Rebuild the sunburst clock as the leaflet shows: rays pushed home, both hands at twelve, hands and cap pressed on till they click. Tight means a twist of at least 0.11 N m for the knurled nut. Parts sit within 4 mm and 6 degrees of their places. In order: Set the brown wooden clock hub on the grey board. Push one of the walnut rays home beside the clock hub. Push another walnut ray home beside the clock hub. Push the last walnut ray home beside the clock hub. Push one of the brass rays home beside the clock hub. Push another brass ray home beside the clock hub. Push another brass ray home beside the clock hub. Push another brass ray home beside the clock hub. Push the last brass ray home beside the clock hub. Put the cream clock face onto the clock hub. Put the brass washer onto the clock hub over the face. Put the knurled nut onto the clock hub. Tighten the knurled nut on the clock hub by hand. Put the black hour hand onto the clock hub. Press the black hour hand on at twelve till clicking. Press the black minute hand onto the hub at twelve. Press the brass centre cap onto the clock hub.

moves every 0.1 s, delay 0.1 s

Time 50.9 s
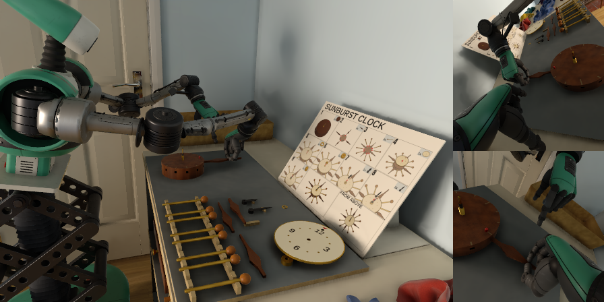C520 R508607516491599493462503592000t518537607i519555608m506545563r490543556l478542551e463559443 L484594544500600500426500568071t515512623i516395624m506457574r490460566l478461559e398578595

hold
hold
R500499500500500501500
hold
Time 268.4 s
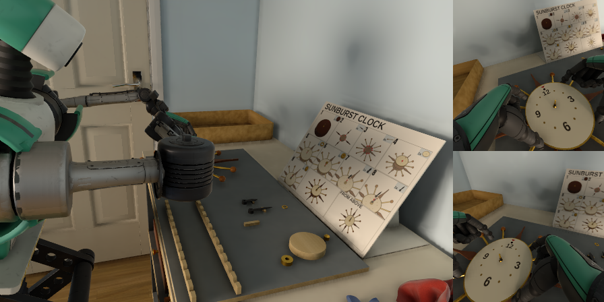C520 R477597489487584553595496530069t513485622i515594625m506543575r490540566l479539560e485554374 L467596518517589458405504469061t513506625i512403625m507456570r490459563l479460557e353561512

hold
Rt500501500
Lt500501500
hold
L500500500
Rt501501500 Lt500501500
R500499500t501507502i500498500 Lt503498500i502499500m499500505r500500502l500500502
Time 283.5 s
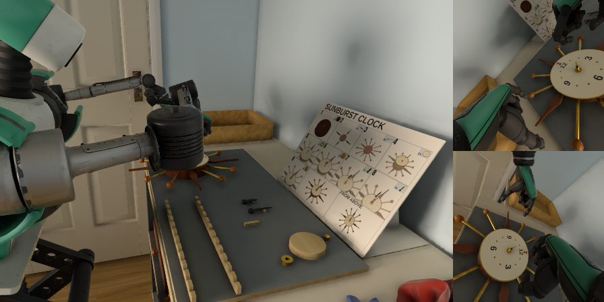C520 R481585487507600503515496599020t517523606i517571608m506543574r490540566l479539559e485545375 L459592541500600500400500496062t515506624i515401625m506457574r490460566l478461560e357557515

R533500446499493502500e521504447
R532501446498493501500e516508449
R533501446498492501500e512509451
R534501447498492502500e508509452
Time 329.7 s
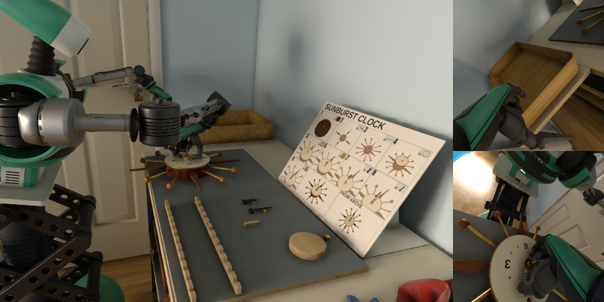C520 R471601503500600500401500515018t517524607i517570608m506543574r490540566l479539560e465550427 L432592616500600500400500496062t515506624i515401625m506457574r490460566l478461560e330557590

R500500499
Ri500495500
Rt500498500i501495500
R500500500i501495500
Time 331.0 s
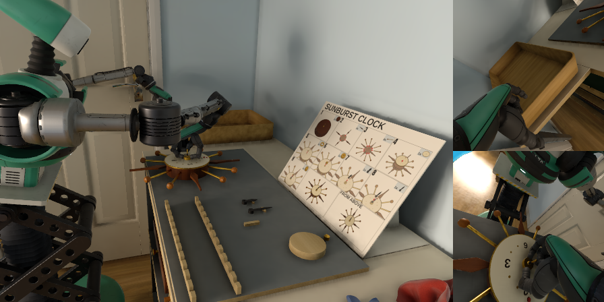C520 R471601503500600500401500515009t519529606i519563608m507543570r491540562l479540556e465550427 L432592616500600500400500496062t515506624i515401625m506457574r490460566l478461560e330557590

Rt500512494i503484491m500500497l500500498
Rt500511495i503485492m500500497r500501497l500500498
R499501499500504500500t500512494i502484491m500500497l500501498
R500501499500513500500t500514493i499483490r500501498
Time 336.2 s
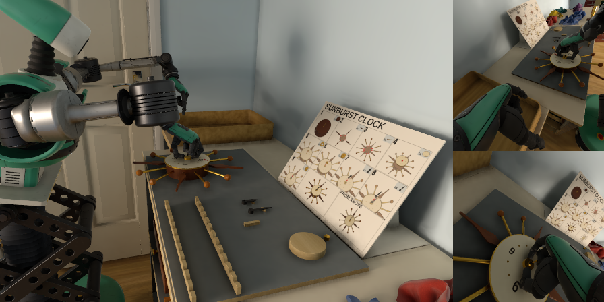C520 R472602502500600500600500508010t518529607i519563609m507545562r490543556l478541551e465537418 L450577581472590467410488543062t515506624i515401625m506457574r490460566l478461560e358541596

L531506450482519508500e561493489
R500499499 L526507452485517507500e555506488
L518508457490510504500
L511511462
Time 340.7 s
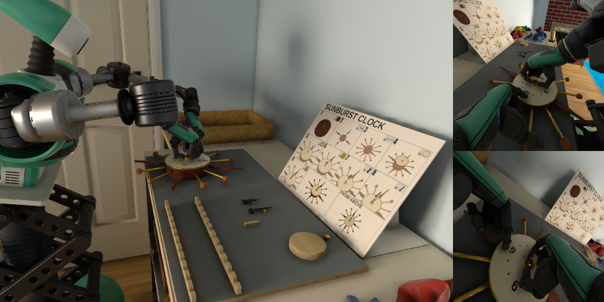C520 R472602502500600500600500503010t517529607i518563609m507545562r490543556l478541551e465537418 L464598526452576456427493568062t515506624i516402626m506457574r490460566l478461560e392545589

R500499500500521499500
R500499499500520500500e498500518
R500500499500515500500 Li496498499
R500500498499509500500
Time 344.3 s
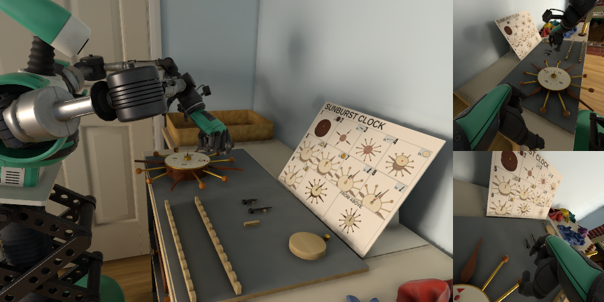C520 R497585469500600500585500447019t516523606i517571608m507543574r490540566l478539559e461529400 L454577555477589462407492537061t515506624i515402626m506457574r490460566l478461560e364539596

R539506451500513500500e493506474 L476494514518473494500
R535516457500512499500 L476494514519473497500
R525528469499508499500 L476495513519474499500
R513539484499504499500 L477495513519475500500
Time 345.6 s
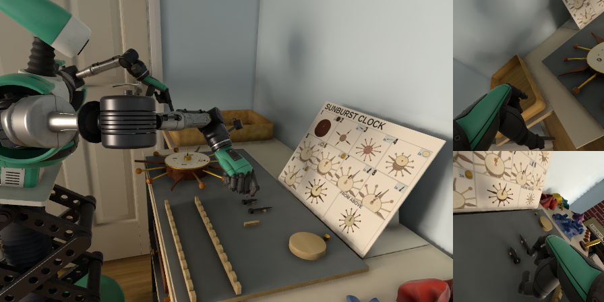C520 R513605447500600500573500432019t516523606i517571608m507543574r490540566l478539559e459540389 L437574567500600500405500470061t515506624i515402626m506457574r490460566l478461560e339550594

R510505503500498500500t501504499i500496499m500500499r500500499e502499506
R510508503t501502500i500498500m500501500r500501500
R506509502500499500500t500502499i500498499r500501500
R503511501t500507498i501493498m500500498r500500498l501500498
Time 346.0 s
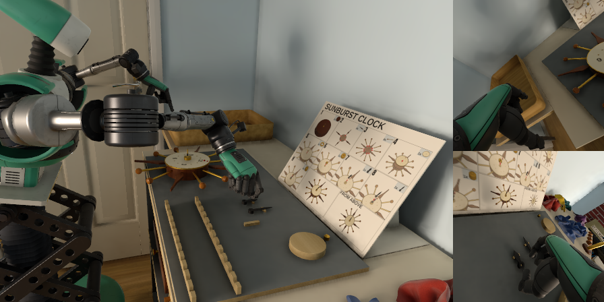C520 R517607448500600500575500433015t517526606i517568607m507544574r490540566l478539559e460539391 L437574567500600500404500470061t515506624i515402626m506457574r490460566l478461560e338550594

R501510500t500501500i500500501m500500501r500499500l500500501
R500510500t501504499i501495499m500500499r500500499l500500499
R499509500t500498502i499503502m500500501r500500501l500500501 L500499500
R500505500t500498501r500500501
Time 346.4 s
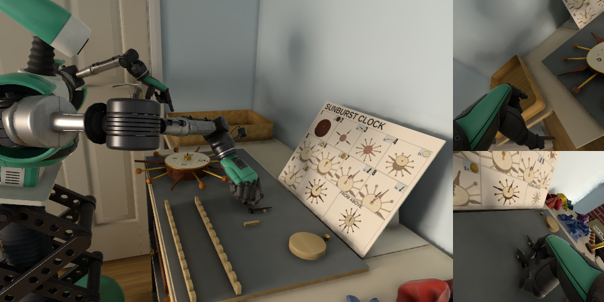C520 R517611448500600500575500434009t517529605i518564607m507544573r490540565l478539559e460542391 L437574567500600500404500470061t515506624i515402626m506457574r490460566l478461560e339550594

hold
R500500500i500501500
hold
Rt500503500i500497500
Rt500505500i500495500
hold
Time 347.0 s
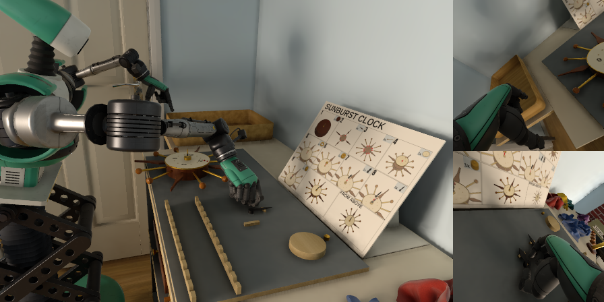C520 R517612448500600500575500434012t517527606i517566608m507544574r490540566l479539559e460542392 L437574567500600500404500470061t515506624i515402626m506457574r490460566l478461560e339550594

Ri501495500
Ri500495500
Rt500499500i501495500
Rt500497500i500495500
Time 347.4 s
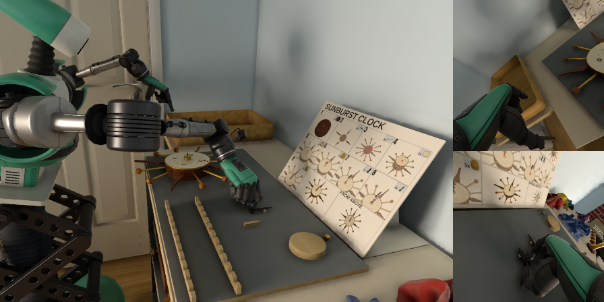C520 R517612448500600500575500434005t517532607i518559608m507544574r490540566l479539559e460542392 L437574567500600500404500470061t515506624i515402626m506457574r490460566l478461560e339550594

Rt500498500i500499500
Rt500503499i500498498r500500499
Rt501506498i501497497m500500497r500500497l500500498
R500499500t501507497i501495496l501500497
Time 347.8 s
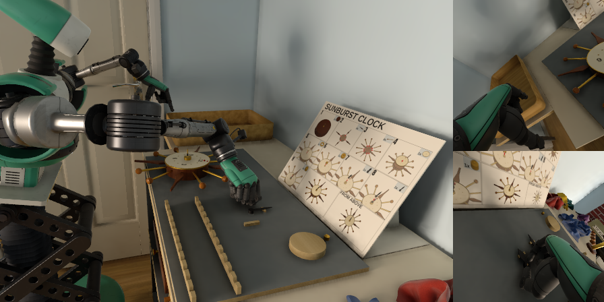C520 R517612448500600500575500434004t517531606i518557608m507544574r490540566l479539559e460542392 L437574567500600500404500470061t515506624i515402626m506457574r490460566l478461560e339550594

R500495500m500500497r500500497
R500491500t500505498i501493497m500500497r500500497l501501497
R500487500m500500497r500500497
R500485500m500500497r500500497l500500498
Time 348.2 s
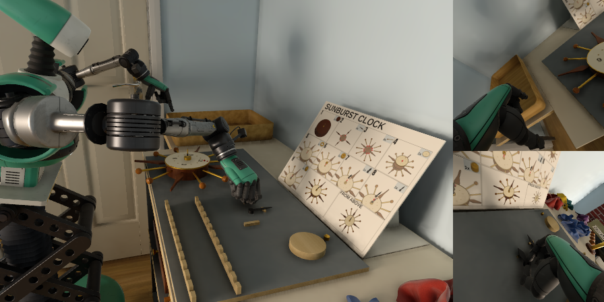C520 R517611448500600500575500434002t518533606i518558608m507544570r490540562l479539556e460542391 L437574567500600500404500470061t515506624i515402626m506457574r490460566l478461560e339550594

R500484500m500500497r500500497l500500498
R499485500
R500490500t500505497m500500497r500501498l500501498
R500496500
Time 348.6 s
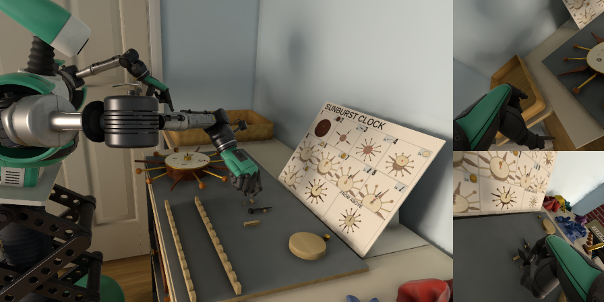C520 R517604448500600500575500434002t518533607i518557608m507544566r490540559l479540553e460539390 L437574567500600500404500470061t515506624i515402626m506457574r490460566l478461560e339550594

hold
Rm500501498r499501499l500501499
hold
hold
R500492500r500501499e499493500
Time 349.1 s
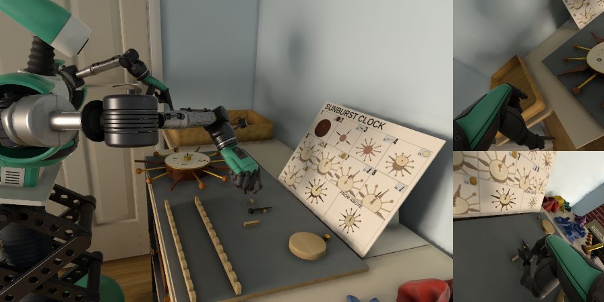C520 R517604448500600500575500434003t518533607i518557608m507545563r490541557l478542552e460539390 L437574567500600500404500470061t515506624i515402626m506457574r490460566l478461560e339550594

R500482500
R499468501
R496460504
R486462516500504500500
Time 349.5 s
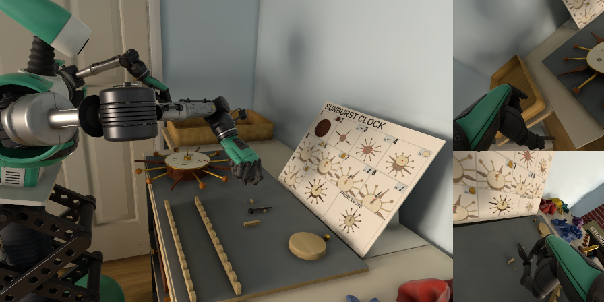C520 R517595449500600500575500434003t518533607i518557608m507545563r490542556l478542551e459536390 L437574567500600500404500470061t515506624i515402626m506457574r490460566l478461560e339550594

R475472528500508500500e504486521
R466485539500510500500e507487533
R462494544500511500500e505481539
R460500545500512501500e502476547 Le501501500
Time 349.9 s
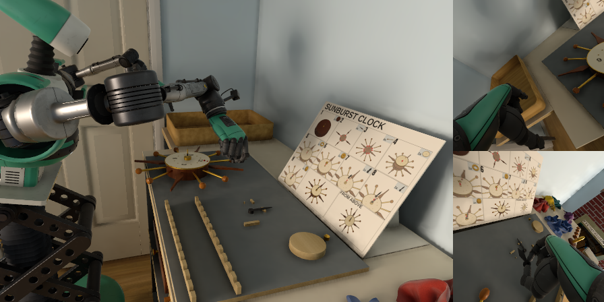C520 R505585463501600500566500425003t518533606i518557608m507545563r490542556l478542551e461529402 L437574567500600500404500470061t515506624i515402626m506457574r490460566l478461560e339550594

R460499544500512501500e496470552
R459499544500512500500e491470554
R459499544500512500500e487474554
R460499544500512500500e488487552
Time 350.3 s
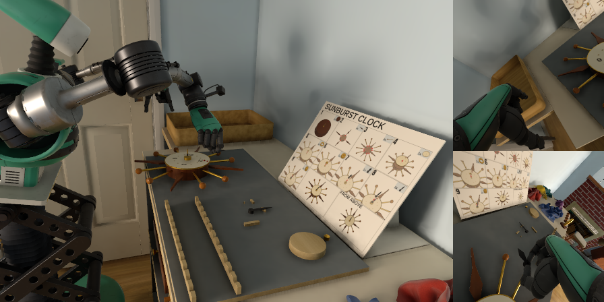C520 R489585481501600500552500415003t518533607i518557608m507545563r490542556l478542551e458517423 L437574567500600500404500470061t515506624i515402626m506457574r490460566l478461560e339549594

R462500544500512501500e489498549
R465500540501510501500e489501542
R469500534501509501500e485496536
R479503522501506500500e488497527
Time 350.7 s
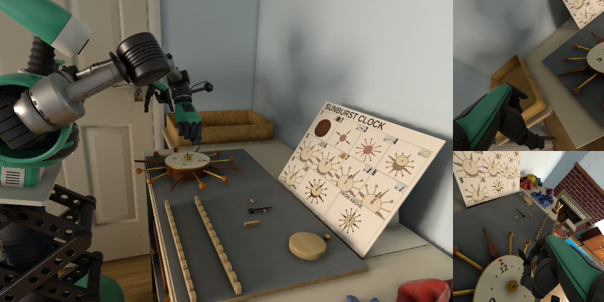C520 R476585496500600500540500408003t518533607i518557608m507545563r490542556l478542551e455517438 L438574567500600500404500470061t515506624i515402626m506457574r490460566l478461560e339550594

R489507512500503500500
R496505504
R499502501
hold
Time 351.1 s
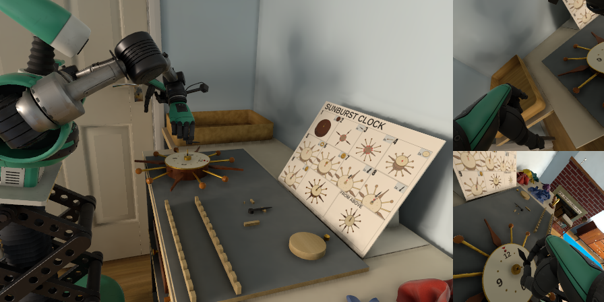C520 R471587501500600500536500407003t518533607i518557608m507545563r490542556l478542551e452517445 L437574567500600500404500470061t515506624i515402626m506457574r490460566l478461560e339550594

hold
hold
R500502499501502500500
R499505499503503499500
R499507499504504499500
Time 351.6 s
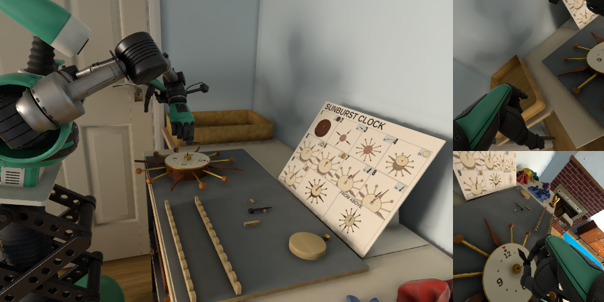C520 R471588501501600502534501406003t518533607i518557608m507545563r490542556l478542551e453517445 L437574567500600500404500470061t515506624i515402626m506457574r490460566l478461560e339550594

R498507499504504499500
R499507500
R499506500
R500504500500501500500
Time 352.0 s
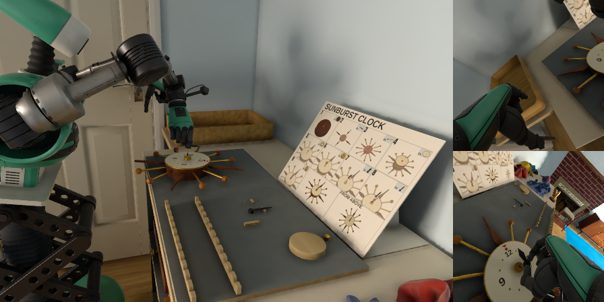C520 R471591501502600505530504405003t518533607i518557608m507545563r490542556l478542551e453518444 L437574567500600500404500470061t515506624i515402626m506457574r490460566l478461560e339550594

hold
hold
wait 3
Rt499505497r500501499
hold
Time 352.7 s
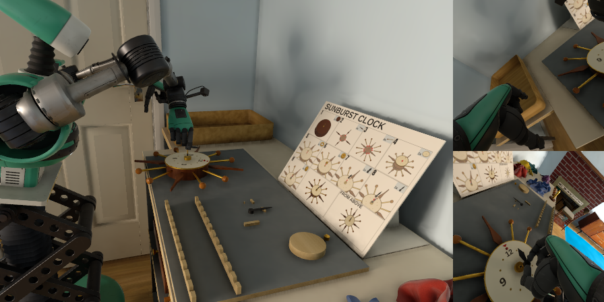C520 R471592501502600505530504405003t518533607i518557608m507545563r490542556l478542551e454518444 L437574567500600500404500470061t515506624i515402626m506457574r490460566l478461560e339550594

hold
R500502500
R499503500
R499504500
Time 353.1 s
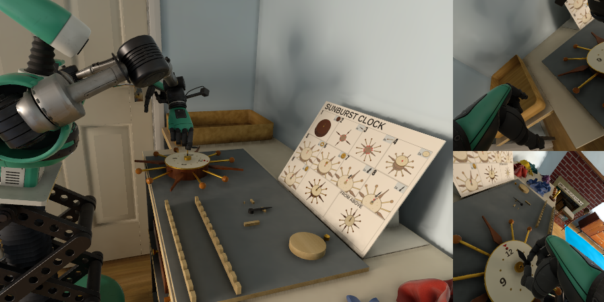C520 R471592501502600505530504405003t517533606i518558608m507545563r490543556l478542551e454519444 L437574567500600500404500470061t515506624i515402626m506457574r490460566l478461560e339550594

R500504500
R500503500
hold
hold
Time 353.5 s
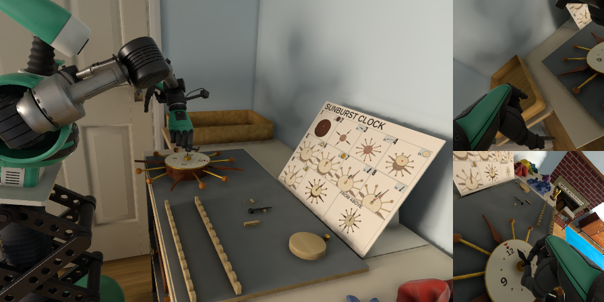C520 R471594501502600505530504405003t517533606i518558608m507545563r490543556l478542551e454519444 L437574567500600500404500470061t515506624i515402626m506457574r490460566l478461560e339550594

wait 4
R500502500499499499500
R500504499
R500506499
R500506500
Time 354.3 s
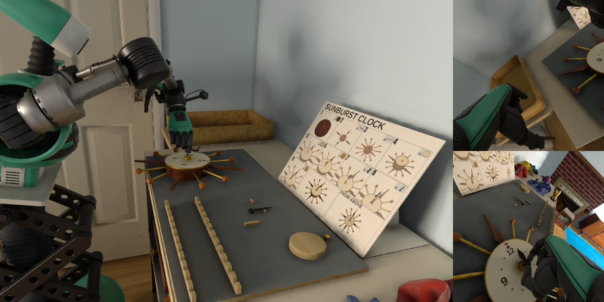C520 R471595501502600504531503405003t517533606i518558608m507545563r490543556l478542551e454519445 L437574567500600500404500470061t515506624i515402626m506457574r490460566l478461560e339550594

R500506500
R500505500
hold
hold
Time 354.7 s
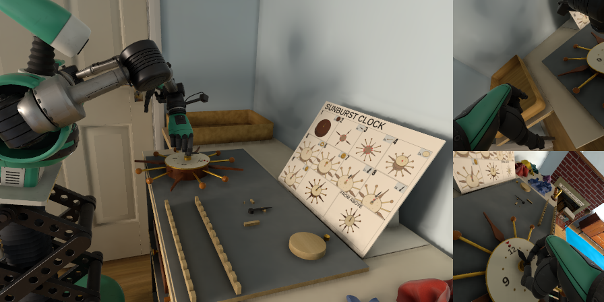C520 R471597501502600504530503405003t517533606i518558608m507545563r490543556l478542551e454521445 L437574567500600500404500470061t515506624i515402626m506457574r490460566l478461560e339550594

hold
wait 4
R500503500
R500506499
Rt500504498i502492495
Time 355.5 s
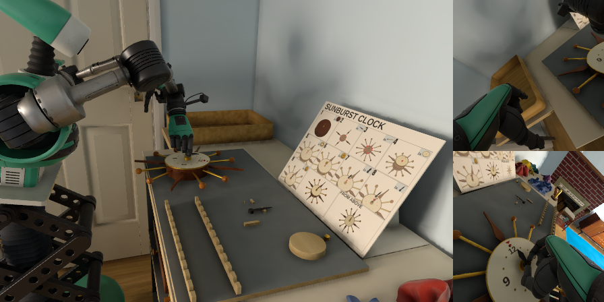C520 R471598501502600504530503405003t517533606i518557608m507545563r490543556l478542551e454521445 L437574567500600500404500470061t515506624i515402626m506457574r490460566l478461560e339550594

hold
hold
R500503500
hold
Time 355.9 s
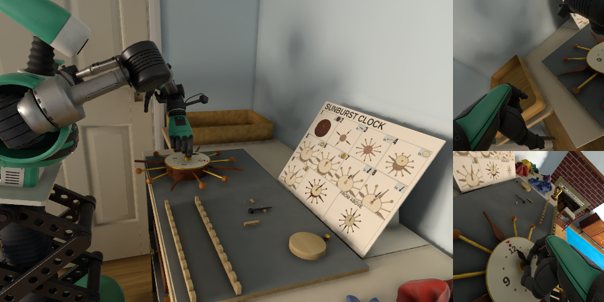C520 R471598501503600504530503405003t517533606i519557608m507545563r490543556l478542551e454521445 L437574567500600500404500470061t515506624i515402626m506457574r490460566l478461560e339550594

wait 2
R500502500500503501500
R500502500500506501500
R500503500500507500500
R500503500500506500500
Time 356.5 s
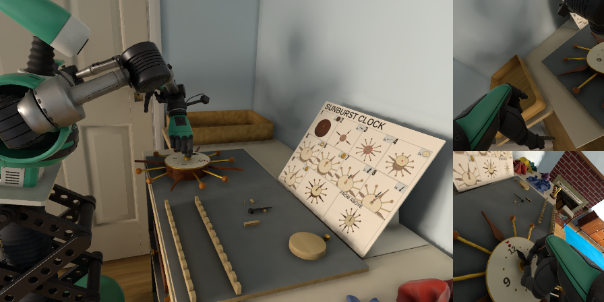C520 R471598501502600504527504404003t517533606i519557608m507545563r490543556l478542551e455522446 L437574567500600500404500470061t515506624i515402626m506457574r490460566l478461560e339550594

hold
Ri501493497
hold
hold
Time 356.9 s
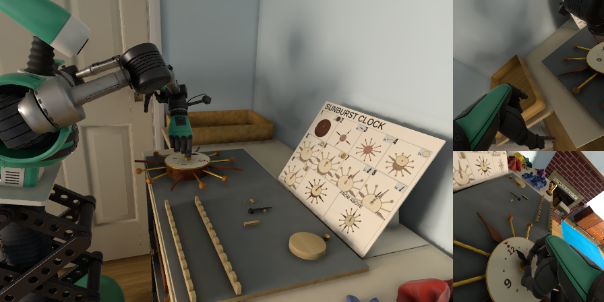C520 R471598501502600504522504402003t517533606i519557608m507545563r490543556l478542551e455523446 L437574567500600500404500470061t515506624i515402626m506457574r490460566l478461560e339550594

hold
hold
hold
R500502500500502500500
R500503500500503500500
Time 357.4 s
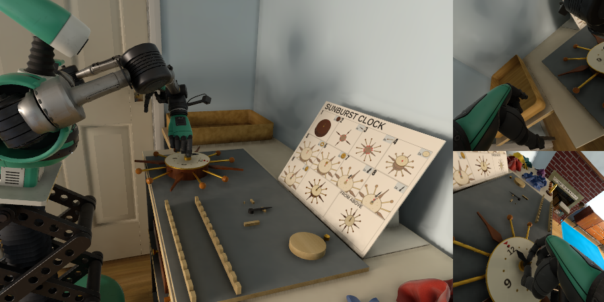C520 R471598501502600504521504402003t517533606i520557608m507545563r490543556l478542551e455523446 L437574567500600500404500470061t515506624i515402626m506457574r490460566l478461560e339550594

R500503500500503500500
R500503500500502500500
hold
hold
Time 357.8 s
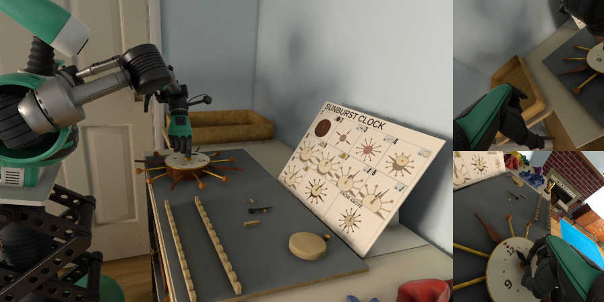C520 R471598501503600504518504402003t517533606i520557608m507545563r490543556l478542551e455523447 L437574567500600500404500470061t515506624i515402626m506457574r490460566l478461560e339550594

Rt501505498
hold
hold
hold
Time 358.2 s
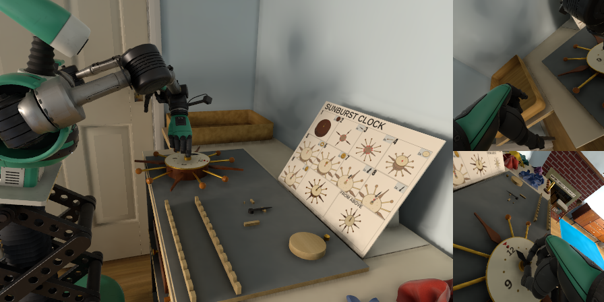C520 R471598501503600504518504402003t517533606i520557608m507545563r490543556l478542551e455523447 L437574567500600500404500470061t515506624i515402626m506457574r490460566l478461560e339550594

hold
Rt502510495i501488493m500500501r500500501
Rt503517491i503483489l500500501
R500504500t503519489i503481487
R500506500l500500499
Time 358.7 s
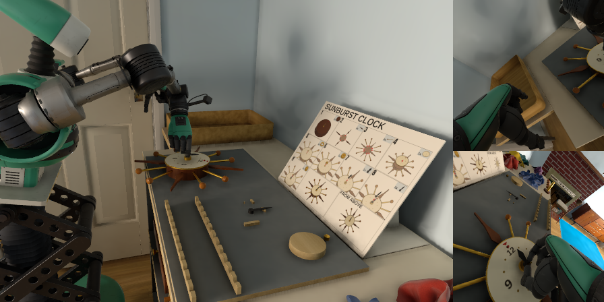C520 R471598501503600504518504402003t517533606i518557608m507545564r490543557l478542552e455523447 L437574567500600500404500470061t515506624i515402626m506457574r490460566l478461560e339550594

R500508500m500500499r500500499l500500499e504510499
R500510500e505512499
R501511500
R501511500t502520488
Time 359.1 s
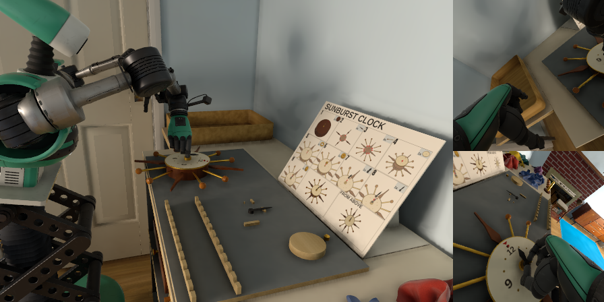C520 R471599501503600504518504402003t518533606i519558607m507545563r490543556l478542551e456525446 L437574567500600500404500470061t515506624i515402626m506457574r490460566l478461560e339550594

hold
hold
R501511499
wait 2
R501507500
R501504500
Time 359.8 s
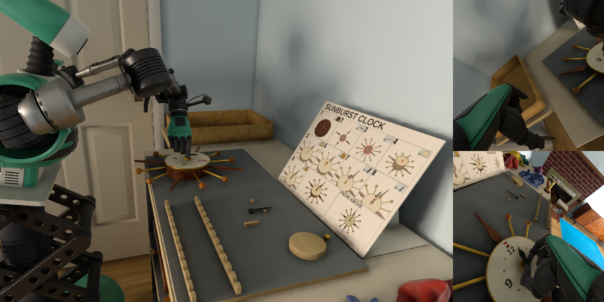C520 R471599501503600504518504402003t518533606i519558607m507545563r490543556l478542551e456525446 L437574567500600500404500470061t515506624i515402626m506457574r490460566l478461560e339550594

R501500500
R501497499
hold
hold
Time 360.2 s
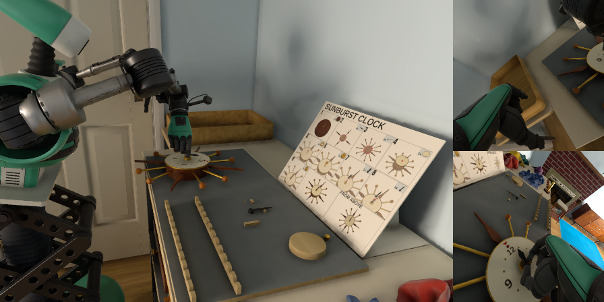C520 R471598501503600504518504402002t518533607i519557608m507545563r490543556l478542551e456525446 L437574567500600500404500470061t515506624i515402626m506457574r490460566l478461560e339550594

R500498500
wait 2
R500498500500498500500
R500499499500496500500
R500499499500494500500
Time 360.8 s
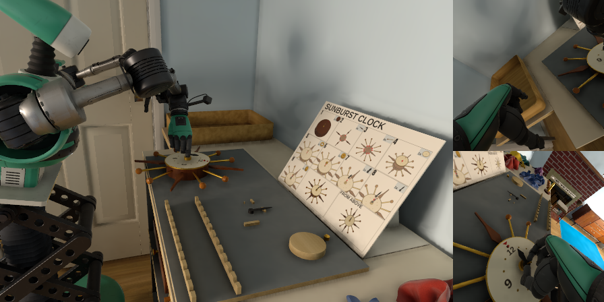C520 R471598501502600504519503402002t518533607i519557609m507545563r490543556l478542551e456525446 L437574567500600500404500470061t515506624i515402626m506457574r490460566l478461560e339550594

R500499499500492500500
R500499499500493500500
R500499500500495500500
R500499500500497500500
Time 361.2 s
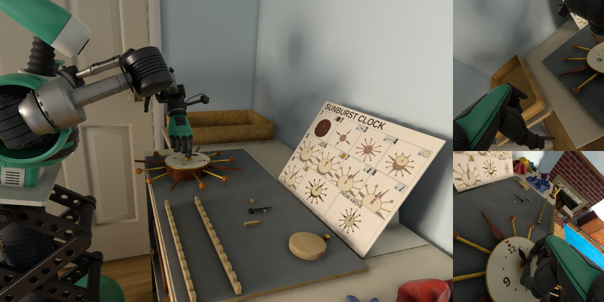C520 R471598501502600504528503404003t519533607i519557609m507545563r490543556l478542551e456524445 L437574567500600500404500470061t515506624i515402626m506457574r490460566l478461560e339550594

hold
hold
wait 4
R500499500500497500500
R500499499500493500500
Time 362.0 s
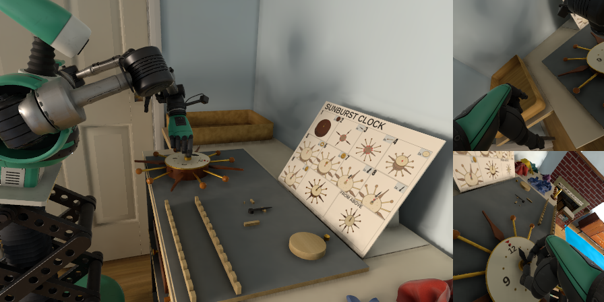C520 R471598501502600504531503405003t519533607i519557609m507545563r490543556l478542551e456524445 L437574567500600500404500470061t515506624i515402626m506457574r490460566l478461560e339550594

R500499499500489500500
R501500499500488500500
R501500500500489500500
R501500500500492500500
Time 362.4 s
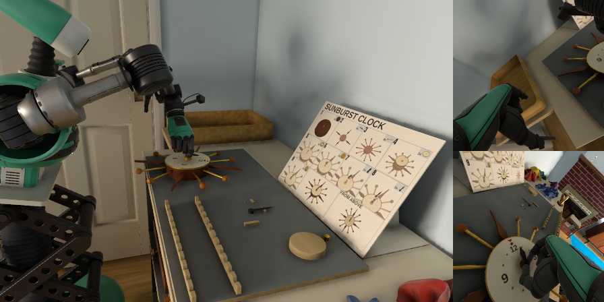C520 R471598501501600504544503410003t521533607i518557609m507545563r490543556l478542551e456523443 L437574567500600500404500470061t515506624i515402626m506457574r490460566l478461560e339550594

hold
hold
Rt498520486i504481485
hold
hold
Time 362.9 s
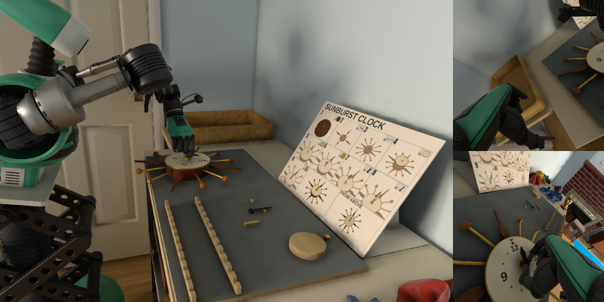C520 R471598501501600504547503412003t521533607i518557609m507545563r490543556l478542551e456523442 L437574567500600500404500470061t515506624i515402626m506457574r490460566l478461560e339550594

hold
hold
R500500500500497500500
R500500500500495500500
R501500500501492500500
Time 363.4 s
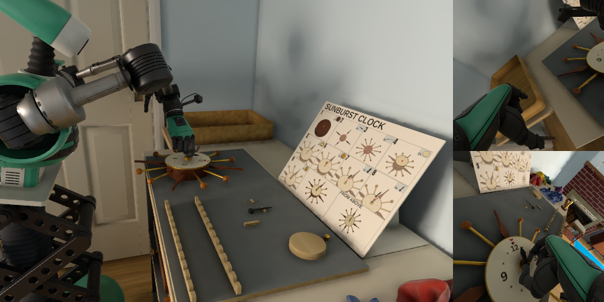C520 R471598501501600504550503413003t521533607i518557609m507545563r490543556l478542551e456522442 L437574567500600500404500470061t515506624i515402626m506457574r490460566l478461560e339550594

R501500500501489500500
R501500500500488500500
R501500500500489500500t497519487i505480484e499494496
R501500500500492500500
